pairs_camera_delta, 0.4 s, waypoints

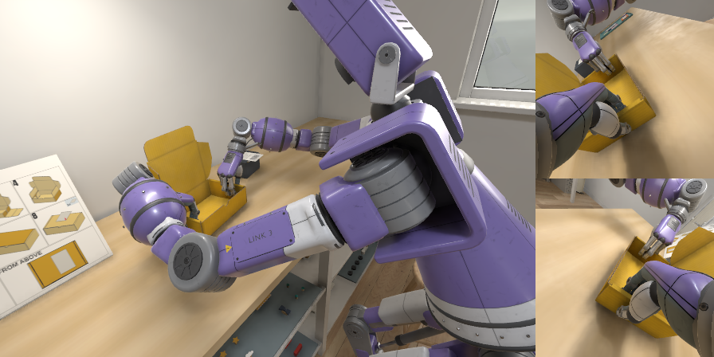R -116 47 971, 5 89 44, -48 41 -78, 5, tips 14 36 124, 23 56 125, 6 56 125, -11 43 56. L -232 139 800, 5 89 45, -47 41 -78, 6, tips 14 -44 124, 23 -66 124, 6 -65 124, -10 -44 55. Base. Camera 516, -4 -89 -45

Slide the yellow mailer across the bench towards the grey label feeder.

R: position x=-2 y=-7 z=-6 rotation rx=-0.1 ry=-0.1 rz=+0.1 grip=+5 thumb thumb_x=+0 thumb_y=-3 thumb_z=+0 index index_x=+1 index_y=+4 index_z=+0 middle middle_x=+1 middle_y=+3 middle_z=+0 ring ring_x=+0 ring_y=+0 ring_z=+0 | L: position x=+1 y=-6 z=-3 rotation rx=+0.1 ry=-0.1 rz=-0.3 grip=+5 thumb thumb_x=+0 thumb_y=+2 thumb_z=-1 index index_x=+0 index_y=-4 index_z=+0 middle middle_x=+0 middle_y=-4 middle_z=+0 ring ring_x=+0 ring_y=+0 ring_z=+0 | base forward=+0 left=+0 turn_left=+0.0
